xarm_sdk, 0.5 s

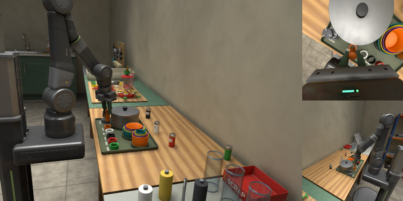R 300 63 111, 12 9 -99, 64 -77 0, 24. Base. Camera 142 -1135 533, 31 91 -28, 95 -30 6
arm.set_servo_cartesian([300.2, 63.1, 110.6, 179.8, -8.7, 39.5])
arm.set_gripper_position(186)
base.move(0.0, 0.0, 0.0)

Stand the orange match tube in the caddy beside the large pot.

arm.set_servo_cartesian([300.4, 63.5, 94.9, 179.7, -8.9, 39.4])
arm.set_gripper_position(8)
base.move(-0.1, 0.2, 0.0)
